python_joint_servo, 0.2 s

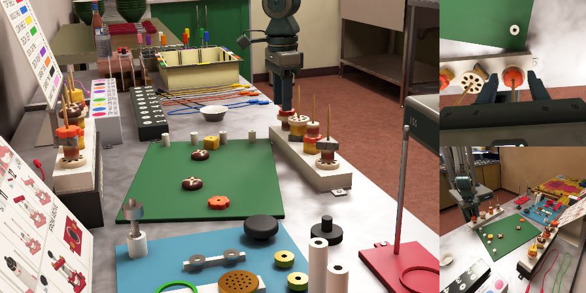R joints 7 24 -14 122 11 35 -36, 454 -136 102, 0 1 -100, 12 -99 -1, 49. Torso joints 489. Base. Camera 690 975 422, -7 -93 -35, -99 10 -5
arm.servo_j([0.120, 0.426, -0.253, 2.122, 0.191, 0.618, -0.625])
arm.gripper.move(0.049)
torso.move(0.489)
base.move(0.000, 0.000, 0.000)

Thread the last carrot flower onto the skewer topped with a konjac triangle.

arm.servo_j([0.060, 0.474, -0.260, 2.041, 0.206, 0.651, -0.558])
